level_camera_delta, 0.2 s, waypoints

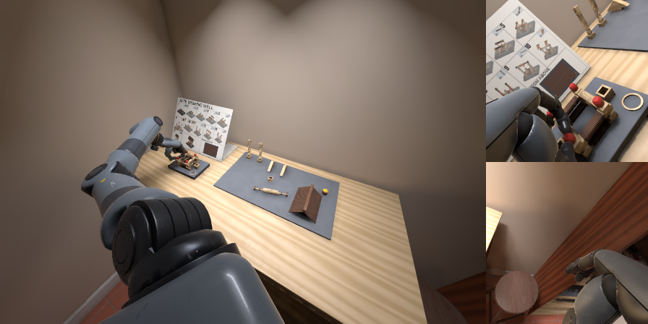R 562 260 -77, 0 100 0, 87 0 50, 96, tips 17 -13 122, 29 106 123, 6 107 125, -18 107 121. L -346 528 683, -1 100 3, -72 1 -70, 3, tips 17 -31 108, 25 -57 109, 6 -45 64, -14 -42 56. Base. Head 60 39. Camera 1399, 0 63 78, 100 0 0

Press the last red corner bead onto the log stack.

R500500499 L499500500498500500501t500501500i500499500m500500500r500500500 B500500501
